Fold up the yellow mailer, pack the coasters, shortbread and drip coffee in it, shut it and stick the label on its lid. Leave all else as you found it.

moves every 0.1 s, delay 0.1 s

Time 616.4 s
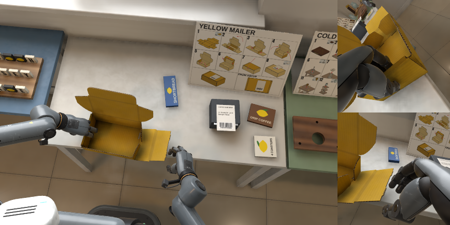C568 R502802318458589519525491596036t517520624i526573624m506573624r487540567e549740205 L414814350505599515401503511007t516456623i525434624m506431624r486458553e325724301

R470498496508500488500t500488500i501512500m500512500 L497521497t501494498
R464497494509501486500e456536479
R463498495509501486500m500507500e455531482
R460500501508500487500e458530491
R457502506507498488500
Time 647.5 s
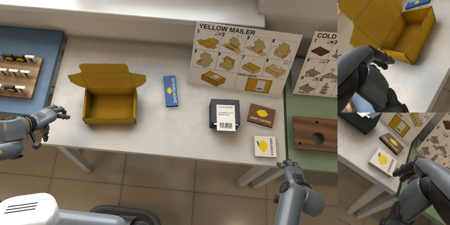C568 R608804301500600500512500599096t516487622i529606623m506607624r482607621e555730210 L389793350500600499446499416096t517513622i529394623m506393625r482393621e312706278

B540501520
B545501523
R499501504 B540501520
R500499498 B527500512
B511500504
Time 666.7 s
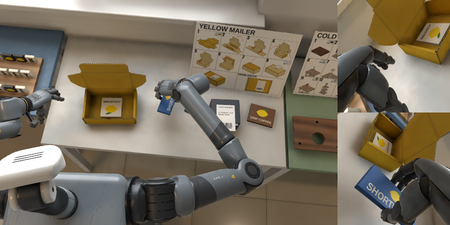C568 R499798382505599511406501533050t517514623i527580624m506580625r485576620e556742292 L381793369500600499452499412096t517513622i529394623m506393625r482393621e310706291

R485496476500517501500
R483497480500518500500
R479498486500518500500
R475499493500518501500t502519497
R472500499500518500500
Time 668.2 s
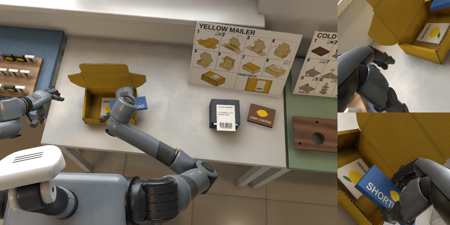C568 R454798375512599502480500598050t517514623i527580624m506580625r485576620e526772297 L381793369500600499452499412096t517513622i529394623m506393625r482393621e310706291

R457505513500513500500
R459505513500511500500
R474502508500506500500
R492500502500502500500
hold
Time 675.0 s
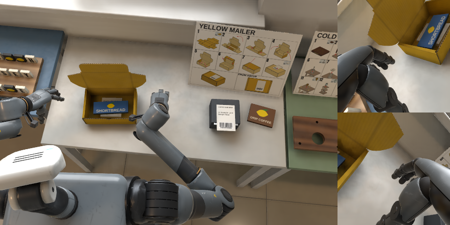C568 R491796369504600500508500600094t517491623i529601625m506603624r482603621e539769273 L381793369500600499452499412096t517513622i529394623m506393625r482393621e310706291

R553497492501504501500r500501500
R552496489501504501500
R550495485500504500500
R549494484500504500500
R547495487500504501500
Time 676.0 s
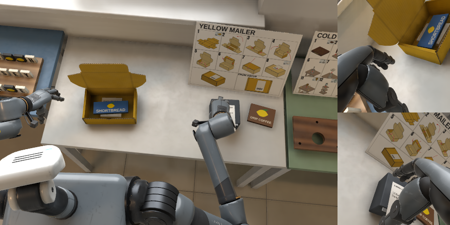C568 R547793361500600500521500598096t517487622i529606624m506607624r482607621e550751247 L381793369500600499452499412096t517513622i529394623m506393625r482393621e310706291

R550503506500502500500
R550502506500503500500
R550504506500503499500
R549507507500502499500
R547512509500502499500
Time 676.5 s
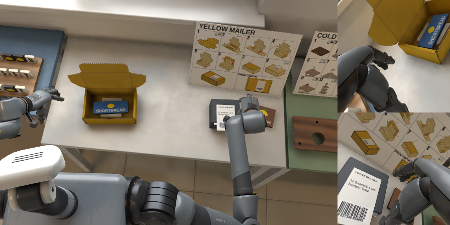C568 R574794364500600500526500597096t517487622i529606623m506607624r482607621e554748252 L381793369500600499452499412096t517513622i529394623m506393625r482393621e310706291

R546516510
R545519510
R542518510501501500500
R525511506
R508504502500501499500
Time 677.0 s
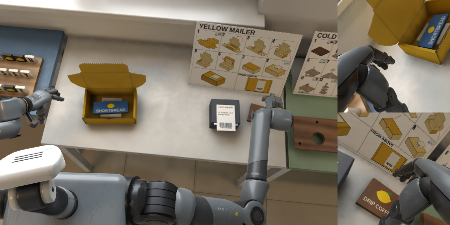C568 R600803369499600500528500596096t517487622i529606623m506607624r482607621e556747265 L381793369500600499452499412096t517513622i529394623m506393625r482393621e310706291

hold
hold
hold
hold
R500501500
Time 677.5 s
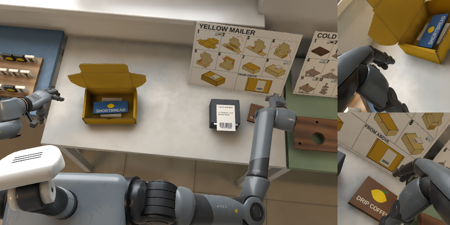C568 R602804370500600500528500596096t517487622i529606623m506607624r482607621e556747267 L381793369500600499452499412096t517513622i529394623m506393625r482393621e310706291

hold
hold
hold
R497513506
R494526511
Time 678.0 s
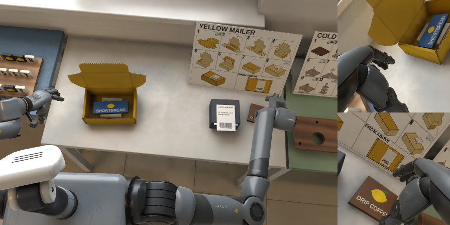C568 R602805370500600500529500596096t517487622i529606623m506607624r482607621e556747267 L381793369500600499452499412096t517513622i529394623m506393625r482393621e310706291

R494530511
R496526508500501500500
R498521504
R499516501
R500513499
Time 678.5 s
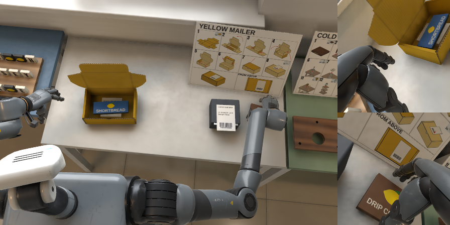C568 R599819375500600500529500596096t517487622i529606623m506607624r482607621e553753273 L381793369500600499452499412096t517513622i529394623m506393625r482393621e310706291

R500510500
R500505500
hold
R500502499
hold
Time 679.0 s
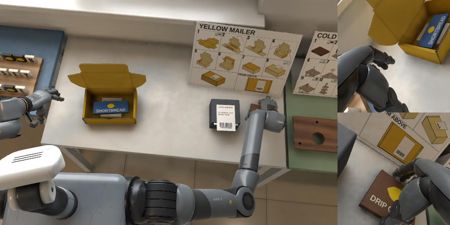C568 R599822375500600500529500596096t517487622i529606623m506608624r482607621e552755274 L381793369500600499452499412096t517513622i529394623m506393625r482393621e310706291

Rt500502501i500498501m500496501r500497500
Rt500505501i500496501m500494500r500495500
Rt500504501r500495500
Rt500504501i499495500m500494500r500495500
Rt500508501i499494500m500493501r500495500
Rm500493501r500495500
Ri499494500m500493501r500495500
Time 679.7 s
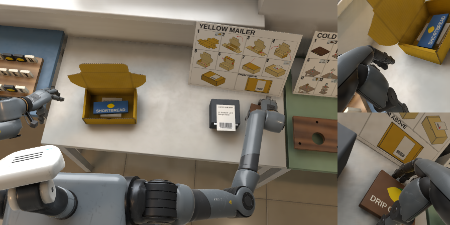C568 R599822375500600501529499596088t517495624i528597625m506603624r483599621e552755274 L381793369500600499452499412096t517513622i529394623m506393625r482393621e310706291

Rt500499500i500499500r500495500
Rm500494500r500495500
Rr500500501
Rm500494500r500501500
Rm500494501
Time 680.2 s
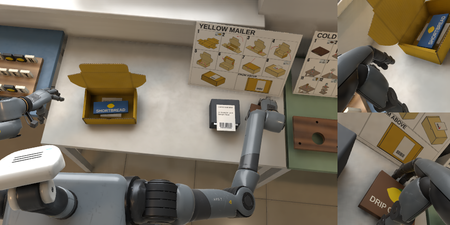C568 R600822375500600501529499596085t517495624i528596625m506597624r483595621e552755274 L381793369500600499452499412096t517513622i529394623m506393625r482393621e310706291

Rm500494501
Rm500494501
R500502499
Rt500505501i500497501m500499500r500499500
Rt500512502i499493501m500497500r500498500
Rt500520502i499489501m500495500r500497500
R500500499t500520502i499489501m500493501r500496500
R500490499t500518501m500493500
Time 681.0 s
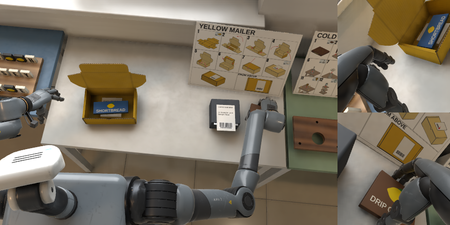C568 R599822375500600501529499596080t517498624i528594625m506595624r483594621e552755274 L381793369500600499452499412096t517513622i529394623m506393625r482393621e310706291

R500477498r500496501
R500465495500498500500r500496501
R499459490500497500500
R496457486500495500500
R489460483500493500500
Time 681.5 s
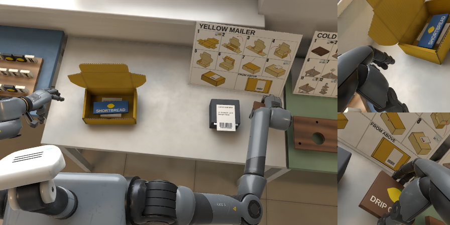C568 R599804370501600500525500597079t517498624i528593625m506594625r483594621e556748266 L381793369500600499452499412096t517513622i529394623m506393625r482393621e310706291

R474470483500489500500e506483472
R460481484500485501500
R452489485499484501500t502518502r500498500
R449492486499483501500
R447495490500483501500
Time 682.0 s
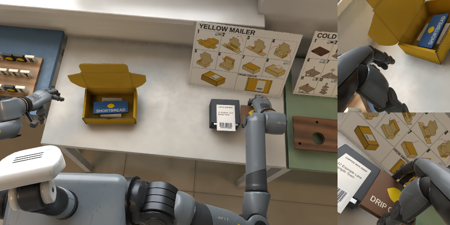C568 R580794362501600500502500600079t517498624i528593625m506594625r483594621e557742253 L381793369500600499452499412096t517513622i529394623m506393625r482393621e310706291

R446498495500483501500
R446500498500483501500
R446501499500483500500
R446501499500483500500
R446500499500483501500
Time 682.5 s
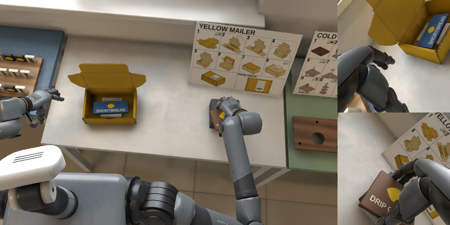C568 R551793360501600501470500596079t518498624i528593625m506594625r483594621e556742248 L381793369500600499452499412096t517513622i529394623m506393625r482393621e310706291

R445500499500483501500
R446500500500484501500e505496512
R447500501500484501500e505498517
R446501503500483500500e504503522
R447502507500483500500t500518501r500497500
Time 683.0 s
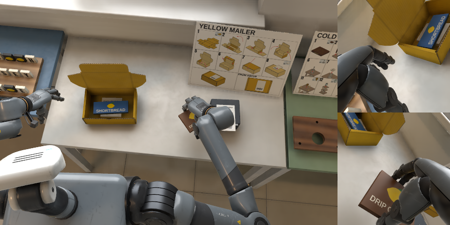C568 R521794360500600500442500581079t518498624i528593625m506594625r483594621e557741254 L381793369500600499452499412096t517513622i529394623m506393625r482393621e310706291

R448503510500483501500
R447503511500483501500
R447503512500483501500
R448503512500484501500
R447503512501484501500
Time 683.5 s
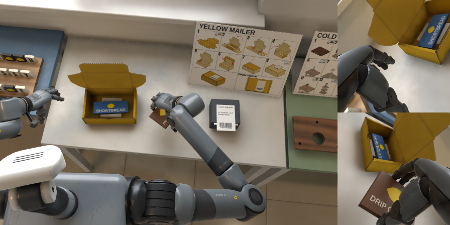C568 R492796365500600500419501558079t517498624i528593625m506594625r483594621e557747273 L381793369500600499452499412096t517513622i529394623m506393625r482393621e310706291

R447503512501483501500
R448503511500483500500
R447503511500484500500
R447503512501484501500
R449503512501484501500
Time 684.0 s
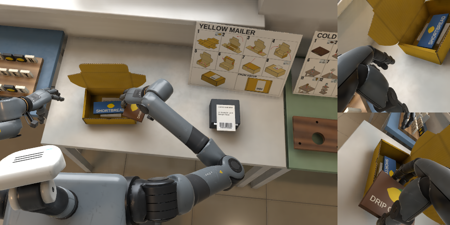C568 R463798372501600500405501530079t517498624i528593625m506594625r483594621e545756297 L381793369500600499452499412096t517513622i529394623m506393625r482393621e310706291

R451503513500485501500
R452504514500485501500
R456505513501487500500
R473503508501493500500
R491500502
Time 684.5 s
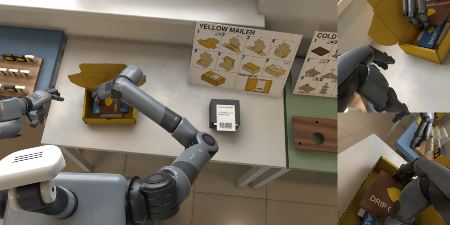C568 R437800379500600500400500503079t517498624i528593625m506594625r483594621e526758318 L381793369500600499452499412096t517513622i529394623m506393625r482393621e310706291

R501499500500500501500
hold
R501500500
R499501501
R500506505501498500500
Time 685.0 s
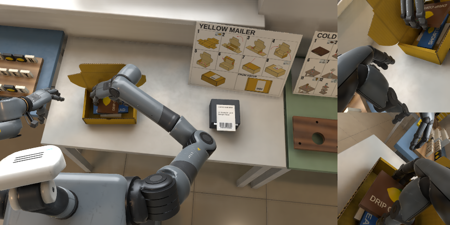C568 R437800379500600500400500503079t517498624i528593625m506594625r483594621e524758319 L381793369500600499452499412096t517513622i529394623m506393625r482393621e310706291

R500511508501496500500
R500518506
R500522502
R501520500
R500516500
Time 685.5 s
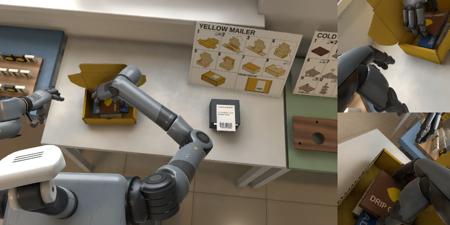C568 R437809382500600500400500499079t517498624i528593625m506594625r483594621e521760320 L381793369500600499452499412096t517513622i529394623m506393625r482393621e310706291

R500513500
R500509500
R500504500
hold
hold
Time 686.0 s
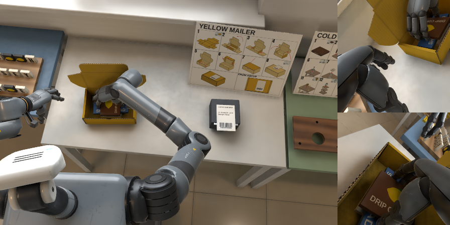C568 R437814382500600500400500499079t517498624i528593625m506594625r483594621e520761319 L381793369500600499452499412096t517513622i529394623m506393625r482393621e310706291

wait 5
Rt500509501i500495500m500497500r500498500
R500501499t499500500i500499500m500499500r500499500
Rt500499500i500501500m500501500r500501500
Rt500499500i500502500m500502500r500502500
Rt500499500i500503500m500503500r500503500
Rt500499500i500503500m500503500r500503500
Rt500497500i500503501m500505500r500504500
Rm500503500
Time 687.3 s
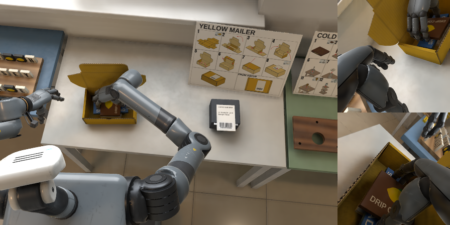C568 R437814382500600501400500499087t517494624i528598625m506597625r483597621e520761319 L381793369500600499452499412096t517513622i529394623m506393625r482393621e310706291

Rt501500500
R500496500e498498499 L500496500e500496500
R500489500e498491499 L500489500e500489500
R500482500t499500500i500502499m500503500r500503500e499483500 L500482500e500482500
R500476500t499499500e500479501 L500476499e500478499
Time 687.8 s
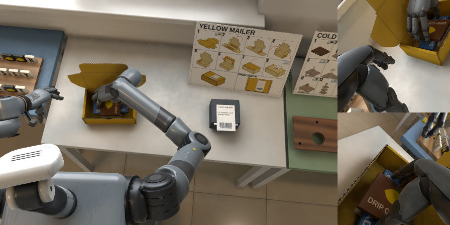C568 R437810382500600501400500499089t518493624i528599626m506600625r483600621e520757319 L381789369500600499452499412096t517513622i529394623m506393625r482393621e310701291

R500475500i500503499e500478501 L500475499e500477499
R500477500t500499500e500478501 L500477500e500477500
R500479500e500479500 L501479500e500479501
R500479500e500479500 L500479500e500480500
R500481499e500479500 L500480500e500480500
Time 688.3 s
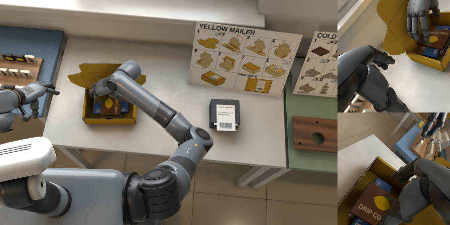C568 R437798382500600501400500499092t517492623i528599626m506602625r482602621e520748319 L381777369500600499452499412096t517513622i529394623m506393625r482393621e310691290

R500486499e499481499 L500486500e500484502
R501493500e498490499 L501494500e500492502
Re499497500 L500499500
hold
hold
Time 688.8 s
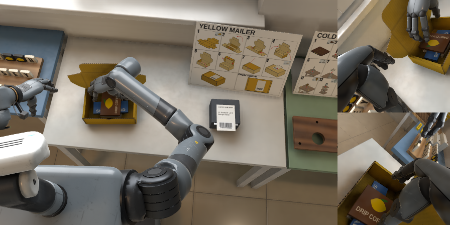C568 R437793382500600500400500499092t517492623i528599626m506602625r482602621e520740318 L381772369500600499452499412096t517513622i529394623m506393625r482393621e310685291

hold
R522500493499500508500t500502500i500501499m500498500r500498500 L501498506498496494500t500498501i500502501m500502500r500503500
R545500486497501515500t500508500i500496499m500492500r501492500 L502498513496492488500t500493502i499507501m500508500r501508500
R556501483497501518500t500512500i499492499m500488500r501488500 L504498516495491486500t500488502i499511501m500512500r501513500
R555501483497501518500t500511500m500488500r501488500 L504497516495491487500t500486501i499512500m500512500r501512500
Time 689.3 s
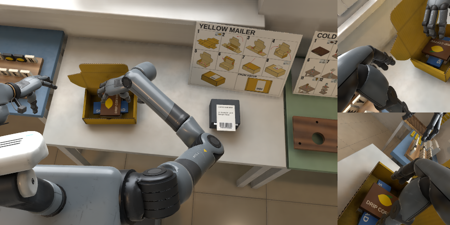C568 R448793378485599498401485500083t517497624i528596626m506598625r483597621e528741311 L382772372512599495459501409094t517509623i529399625m506398625r482398621e311685292

R554502483497501518500t500511500i499493499m500488500r501488500 L503498515495491487500t500490500i499512500m500512500r501512500
R553502484497500518500t500512500i499490500m500488500r501488500 L501499515496490486500i499512500m500512500r501512500
R553502484497500518500t500512500i499489500m500488500r501488500 L501499515496490486500i499513500m500512500r501512500
R553502484497501518500t500511500i499489500m500488500r501489500 L502499515495491486500t499498498i499512500m500512500r501512500
R551502484496501518500t500508500i499489500m500495500r500495500 L503499515495491486500t499492499i499511500m500512500r501512500
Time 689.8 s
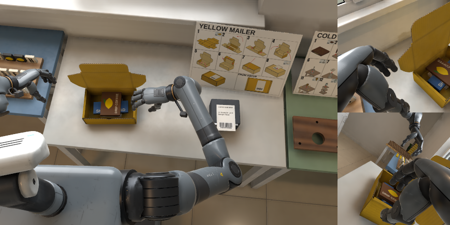C568 R476793368453588494412453503048t517515624i527581625m506579625r485578621e540742292 L384771380539592491476500403062t517497624i527419625m506417625r484418621e311688295

R544501486496501518500t500502500i500495500m500495500r500496500 L503499515495491487500t500489500i500505500m500505500r500505500
R529499492493504515500t500502500i500496500m500498500 L501499515495491487500t500488500i500504500m500505500r500505500
R515498498489508511500i500498500 L501499515496490486500t500488500m500503500r500502500
R506497501487509509500t500508499i500494499m500497500 L501500515496490486500t500493499i499506499m500504499
R502496502487509509500t500502500i500498500m500499500 L502500514495491487500t500499500i500501500m500501500
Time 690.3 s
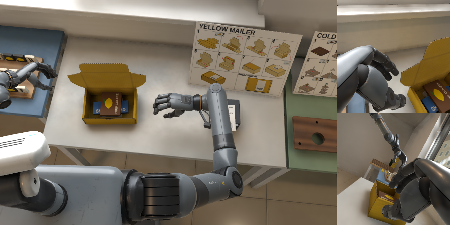C568 R492792364430571490429432518035t517520624i526572625m506572625r485573621e541744287 L387770389563577492492495400038t517482624i526427625m506427625r485427621e312691299

R501496503487509509500i500501500 L503499515495491487500t501500500
R501497503487509509500m500501500 L502500515496490487500t501487498i500506499m500504499
R500497502487510509500t500498500 L501500514496490487500t500498500i500499500m500500501
R500496502488510509500 L502500513495491486500t500494500i500502500m500502500
R500496502488509510500e500502492 L502501513495491486500t499505501i500496501m500498501
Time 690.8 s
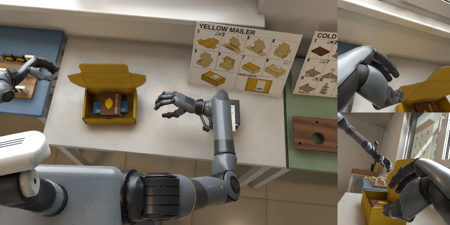C568 R492790365417555488447430547034t517522624i526572625m506572625r485573621e539746284 L390769397582558498508486401028t517475623i526431624m506429624r485428621e314694303

R500497502487509510500 L502503513496492487500m500499500e502526497
R500497502487510509500 L502509509498495488500e504536493
R500496502488510509500 L502514505502499489500e508554483
R499496503488509509500e494507486 L499522498507502490500e516569473
R498497506488509508500e490509487 L495525495511505491500e526572472
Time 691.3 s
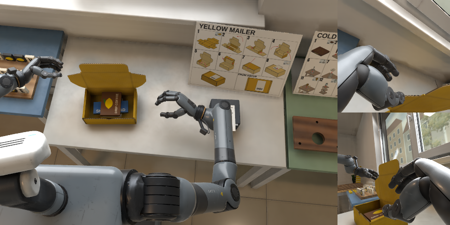C568 R492787367407535493472438573034t517521624i526572625m506572625r485573621e538748277 L392774401594534504510483402033t517478623i526429625m506428625r485428621e319722297

R497498511486509506500e493506493 L493529492513507491500e535565477
R496499518485507505500e499500501 L495528492513506492500
R494500524484506503500 L498518495508504495500
R493500528483505502500 L500506499
R492500529483505501500
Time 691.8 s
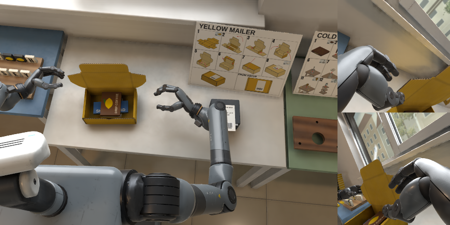C568 R489786376404526497486458589034t517521624i526572625m506572625r485573621e537749277 L389785398597522500501499400034t517478623i526429625m506428625r485428621e332743290

R492501529483505501500
R492500530483505501500
R492500530483506501500
R492501530483506501500
R493501528484505500500e505487524
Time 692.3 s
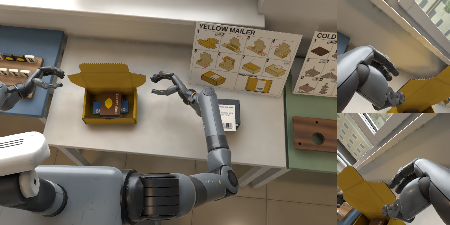C568 R485786393403522498495489599034t517521624i526572625m506572625r485573621e538746288 L389785398597523500501499400034t517478623i526429625m506428625r485428621e332743290

R495500517490503500500 L500500500
R499500505
hold
hold
hold
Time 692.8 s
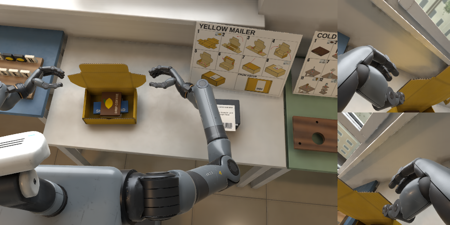C568 R483786399402522499499501600034t517521624i526572625m506572625r485573621e539743294 L390785398597523500500499400034t517478623i526429625m506428625r485428621e332743290

hold
hold
R499500500
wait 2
R500500500
hold
R496500500t500506500i499494500m500495500r500495500 L504500500t500495500i499506500m500505500r500505500
R489500499 L511500500
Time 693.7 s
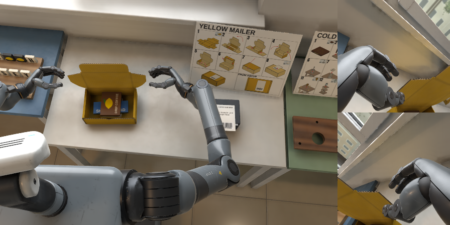C568 R483787399402522499499501600034t517521624i526572625m506572625r485573621e539743294 L390785398597523500500499400034t517478623i526429625m506428625r485428621e332743290

R484499499i499494500m500495500r500495500 L517499500t500495500i499506500m500505500r500505500
R482499499499500500500t500504500i499494500m500495500r500495500 L519499500t500496500i499506500m500506500r500505500
R483499499t500504500i499494500m500495500r500495500 L519500500499500500500t500496500i499506500m500505500r500505500
R483499499t500504500i499494500m500495500r500495500 L519499500i499507500m500506500r500505500
R487500499t500504500i499494500m500495500r500495500 L514499500t500496500i499507500m500506500r500505500
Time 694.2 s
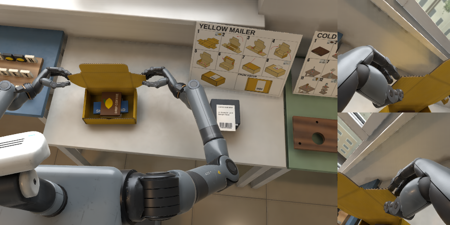C568 R475786399402522499499502600019t517528624i525563625m506564625r486565621e538744294 L398785398597523500500498400018t517472623i525438625m506436625r486435621e333744291

Rt500505500i499494500m500495500r500495500 L507500500t500496500i499507500m500506500r500505500
R499500500t500505500i499493500m500495500r500495500 Lt500496500i499507499m500506500r500505500
Rt500505500i499493500m500494500r500495500 L500500499t500496500m500506500r500505500
Rt500505500m500494500r500495500 Lt500496500i500502499m500506499r500505500
Rt500505500i500497499m500495500r500494500 Lt500495500r500505500
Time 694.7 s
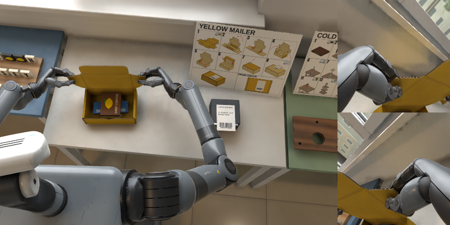C568 R471786399402522499499502600004t517535624i524554626m506557625r486557621e537744294 L402784398597523500500498400004t517466624i524447625m506445625r487443621e334744292

Rt500503499i500495498m500499499r501493500 Lt500497500m500501500r500504500
Rt501510496i499492497m500498498r501493500 Lt501494498i500504499m500502499r501507500
R499500498500504500500t502518492i499491496m500497497r500497499 L500500498500496500500t502487495i499508497m500504497r500502499
R499500495500511500500t502522491i499491496m500497498r500496498 L500500495501488500500t502482493i499510496m500506497r500504498
R499500491501516500500i499492497 L501500491501484500500r500504498
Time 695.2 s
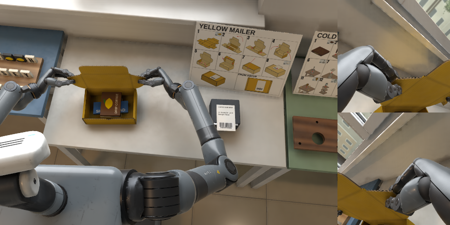C568 R471786399402522501502502600000t517535624i524549624m506552623r487551622e538744293 L402785398597523502503498400000t517464624i524449624m506448625r487448622e333744291

R499500490501518500500t502519493r500497499 L501499490501483500500m500506498r500503498
R499500491501518500500t503519493 L501499492501482500500r500504498
R498500492501518500500 L502500493501482500500
R497500492501518500500 L503500492501482500500r500503499
R496500491500518500500e500502488 L504499491500482500500e496496497
